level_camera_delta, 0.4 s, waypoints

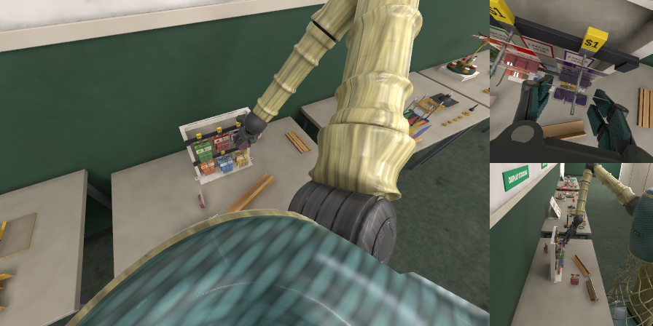R -4 658 625, -20 88 44, 91 0 42, 72. Base. Head -43 54. Camera 936, 0 81 59, 100 0 0

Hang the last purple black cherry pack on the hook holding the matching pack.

R497504506502500502497 B500500500
